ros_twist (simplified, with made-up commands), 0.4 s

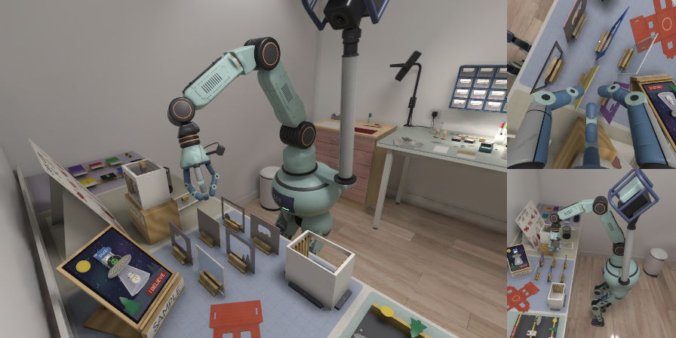R 488 121 166, -1 38 -92, 99 13 4, 24, tips 0 -21 147, 17 10 146, -17 10 146. Base. Camera 758 742 534, -54 -74 -40, -80 60 -3

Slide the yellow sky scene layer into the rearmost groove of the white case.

twist: {linear: {x: 0.012, y: 0.008, z: -0.082}, angular: {x: 0.02, y: 0.01, z: 0.02}}
gripper: {position: 0.025}
thumb: {thumb_x: 0.000, thumb_y: 0.000, thumb_z: 0.000}
index: {index_x: 0.000, index_y: 0.000, index_z: 0.000}
middle: {middle_x: 0.000, middle_y: 0.000, middle_z: 0.000}
cmd_vel: {linear: {x: 0.000, y: 0.000}, angular: {z: 0.000}}
